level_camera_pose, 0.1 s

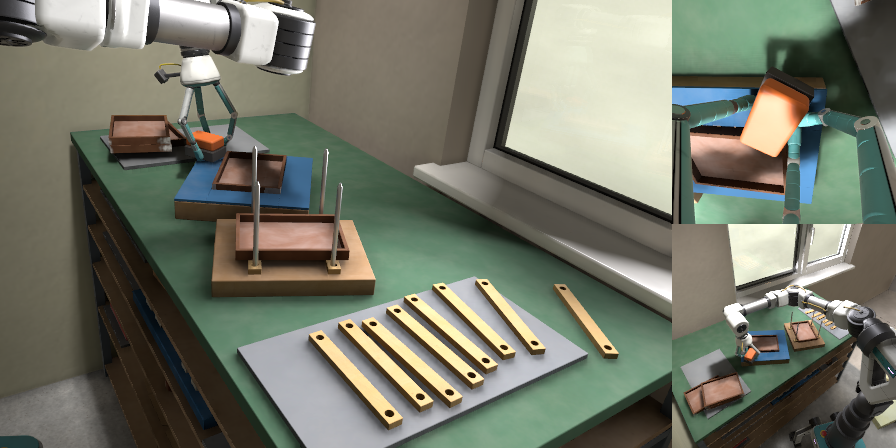R -235 431 1198, 19 98 -11, 51 0 86, 36, tips 0 -41 199, 7 15 194, -1 16 192. Base. Camera 1290, 4 44 90, 100 -8 0
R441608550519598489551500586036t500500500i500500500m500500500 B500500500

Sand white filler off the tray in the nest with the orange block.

R439608548519598489551500586021t500536491i485480491m505479494
